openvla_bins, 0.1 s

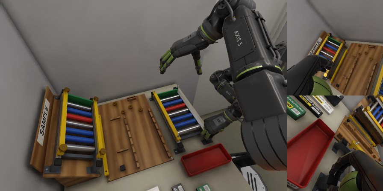R 332 203 807, 1 62 78, -96 23 -17, 18, tips 14 29 124, 24 61 125, 7 62 124, -10 43 56, -22 42 51. L 129 -89 542, 7 72 69, 95 17 -27, 96, tips 15 12 123, 21 -106 124, 4 -106 125, -13 -107 122, -28 -104 102. Base. Camera 782, -6 -72 -70

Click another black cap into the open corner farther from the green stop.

128 128 127 128 128 128 7 128 127 130 128 128 128 128 128 128 128 128 128 128 128 128 128 128 128 128 128 128 255 128 128 128 128 128 128 128 128 128 128 128 128 128 128 128 128 128 128
